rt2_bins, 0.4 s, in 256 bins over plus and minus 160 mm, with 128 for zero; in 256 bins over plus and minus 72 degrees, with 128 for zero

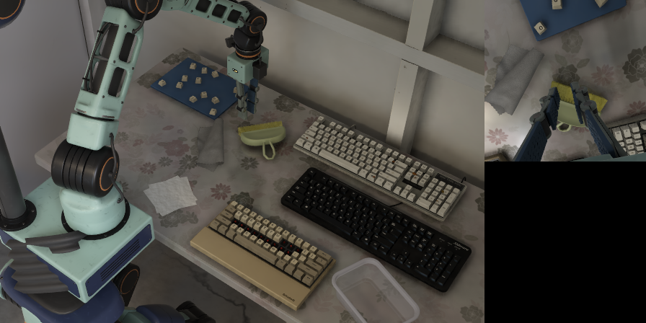R 561 -18 78, -1 -1 -100, 100 -9 -1, 23. Base. Camera -599 -873 1332, 56 42 -71, 60 -80 0

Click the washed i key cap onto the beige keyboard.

0 187 191 118 128 128 163 212 128 128 128
